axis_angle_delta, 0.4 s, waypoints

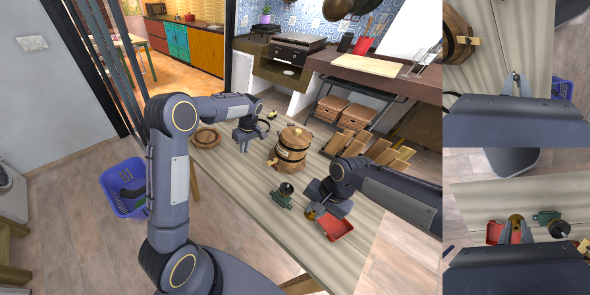R 396 -106 130, 0 0 -100, 30 95 0, 19. L 534 209 144, 0 0 -100, -85 53 0, 12. Base. Camera 43 41 657, 62 36 -70, 50 -86 0

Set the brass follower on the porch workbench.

right position: -0.6 -0.8 -8.0; rotation: -0.41 0.07 -0.91 0.1; gripper: 0.0
left position: 0.0 0.0 0.0; gripper: 0.0
base: 0.0 0.0 0.0
